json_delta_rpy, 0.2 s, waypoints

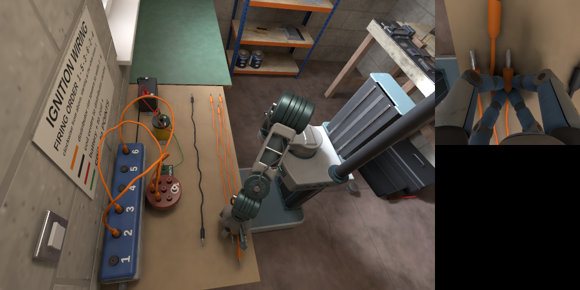R 435 299 839, 0 0 -100, 69 -72 0, 14, tips 0 -19 156, 21 0 156, 0 14 159, -13 0 159. Base. Camera 638 479 1715, -20 -53 -83, -98 15 14

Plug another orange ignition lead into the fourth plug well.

{"arm": {"position": {"x": -0.3, "y": 1.0, "z": -1.3}, "rotation": {"roll": 0.2, "pitch": 0.1, "yaw": 0.0}, "grip": 0.00, "thumb": {"thumb_x": 0.0, "thumb_y": 18.9, "thumb_z": -10.4}, "index": {"index_x": -29.3, "index_y": 0.0, "index_z": -17.5}, "middle": {"middle_x": 0.0, "middle_y": -35.7, "middle_z": -24.7}, "ring": {"ring_x": 35.7, "ring_y": 0.0, "ring_z": -25.8}}}
